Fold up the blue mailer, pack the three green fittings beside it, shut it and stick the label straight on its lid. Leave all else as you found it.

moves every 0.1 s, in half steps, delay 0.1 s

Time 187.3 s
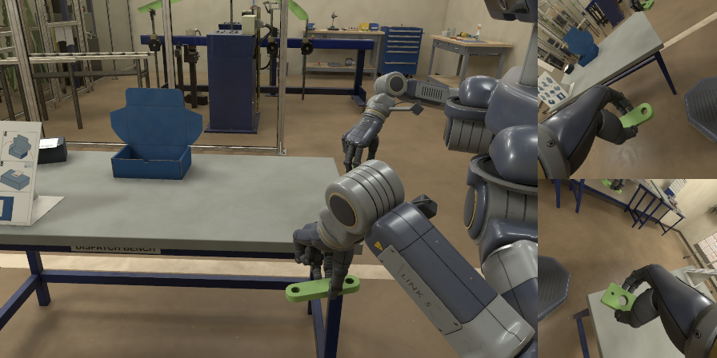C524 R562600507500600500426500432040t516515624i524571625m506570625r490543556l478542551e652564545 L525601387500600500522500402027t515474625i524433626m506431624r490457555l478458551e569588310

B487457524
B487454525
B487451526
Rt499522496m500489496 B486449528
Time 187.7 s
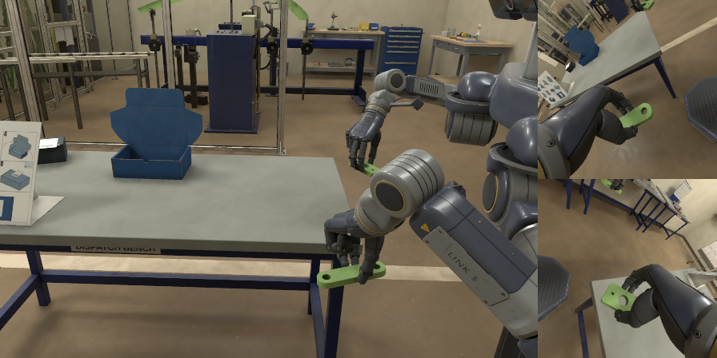C524 R567600519500600500431500427040t516515624i524571625m506570625r490543556l478542551e654564564 L538601397500600500529500404027t515474625i524433626m506431624r490457555l478458551e588588323

B485447529
B484444530
B484442532
B483440533
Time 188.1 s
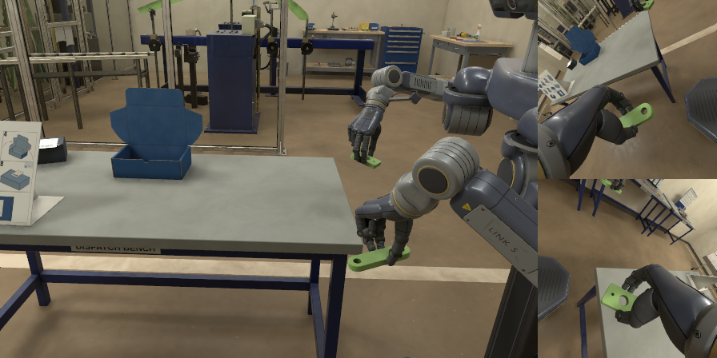C524 R571601534500600500438500422039t515515624i524570625m507570625r490543556l478542551e654564587 L553601411500600500537500407027t515474625i524433626m506431624r490457555l478458551e609588341

B483438534
B483436535
B482434536
B481433536
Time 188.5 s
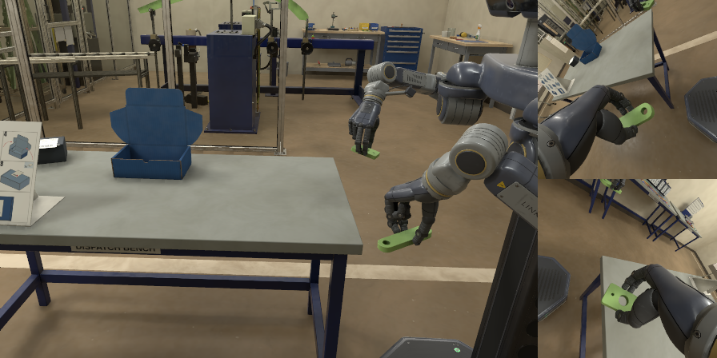C524 R575600553500600500447500415039t515515624i524570625m507570625r490543556l478542551e652564613 L570601428500600500547500412027t515474625i524433626m506431624r490457555l478458551e633588364

B481432537
Rt502522496 Lt503480494i497516495m501504499 B481430538
B481429538
B481428539
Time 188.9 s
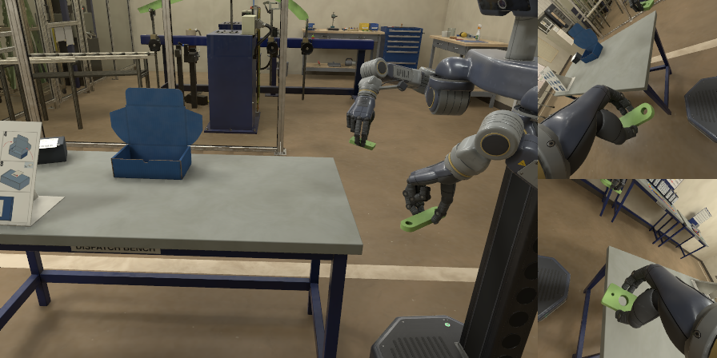C524 R576600573500600500456500410039t515515624i524570625m507570625r490543556l478542551e647564642 L586601449500600500556500417027t515474625i524433626m506431624r490457555l478458551e655588393

B481428539
B481427540
B480427540
B480426540
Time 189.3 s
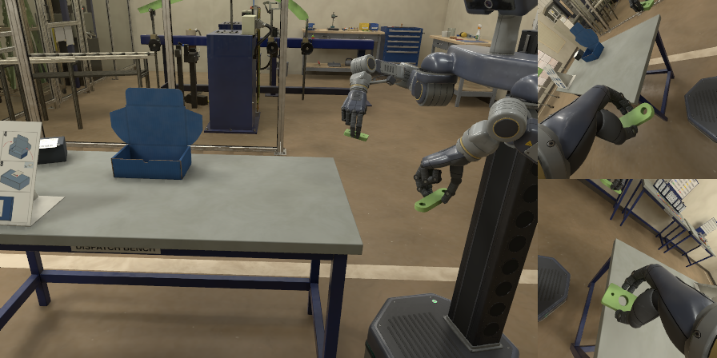C524 R576601595500600500467500405040t515515624i524570625m507570625r490543556l478542551e637564672 L600601473500600500566500425027t515474625i524433626m507431625r490457555l478458551e675588425

B480426540
B480426540
B480427540
B481428539
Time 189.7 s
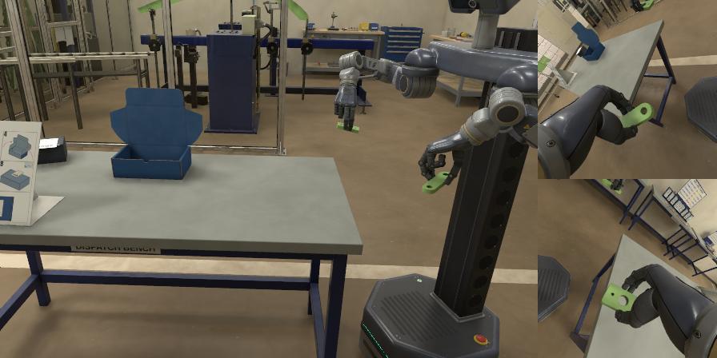C524 R572601618500600500479500402040t515515624i524570625m507570625r490543556l478542551e624564701 L611601499500600500575500433027t515474625i524433626m507431625r490457555l478458551e692588461

B481428539
B481428539
B481429539
B481430538
